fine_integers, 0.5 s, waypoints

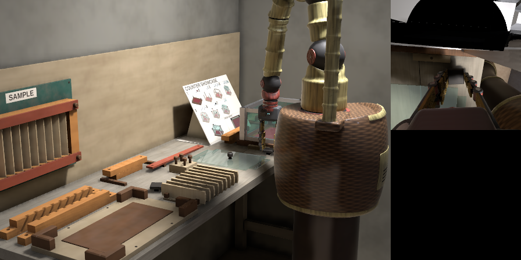R 320 -287 887, 0 0 -100, -100 -1 0, 43. Base. Camera -380 1958 1556, 41 -88 -25, -91 -42 -1
32030,-28678,88697,-22359,22043,-33,4265,0,0,0

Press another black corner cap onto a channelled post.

31974,-28681,91978,-22366,22048,-39,3364,-2,-4,1
